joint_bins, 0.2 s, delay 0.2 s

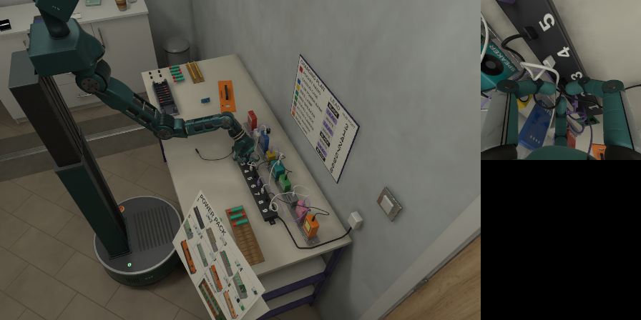R joints 15 32 71 -27 -64 -128, 619 -188 60, 21 0 -98, -49 87 -11, 19, tips 0 -18 136, 15 9 136, -15 9 136. Torso joints 733. Base. Camera 221 -1145 1298, 22 60 -77, 94 -34 1

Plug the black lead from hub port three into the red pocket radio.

128 127 135 129 123 125 32 128 128 128 128 128 128 128 128 128 128 128 128 128
